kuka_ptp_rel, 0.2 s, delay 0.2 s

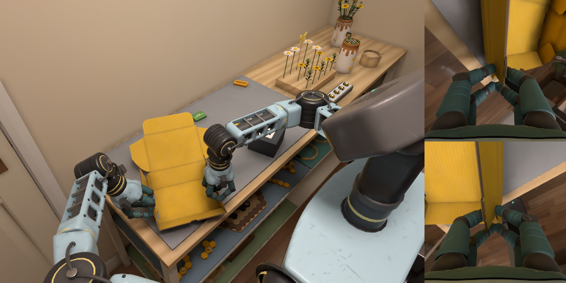R joints 78 29 -85 108 -101 93 18, 414 -53 105, 1 -1 -100, -50 -86 0, 0, tips 18 -7 130, 19 5 128, -19 5 129, -19 -4 130. L joints 87 36 -96 73 -63 80 -88, 520 134 110, -22 -38 -90, -45 -78 44, 0, tips 19 7 131, 19 -5 129, -19 -5 130, -19 5 129. Torso joints 679. Base. Camera 40 360 846, 51 -52 -69, -72 -70 0

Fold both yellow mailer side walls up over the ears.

R: PTP_REL {A1 -5.91, A2 13.57, A3 2.51, A4 9.19, A5 -3.23, A6 -11.04, A7 -4.32}
R: SET_index({index_x 0.0, index_y -0.3, index_z -0.9})
L: PTP_REL {A1 -1.81, A2 -0.41, A3 1.27, A4 -3.94, A5 2.42, A6 1.44, A7 -3.79}
L: SET_index({index_x 0.0, index_y -0.7, index_z 1.1})
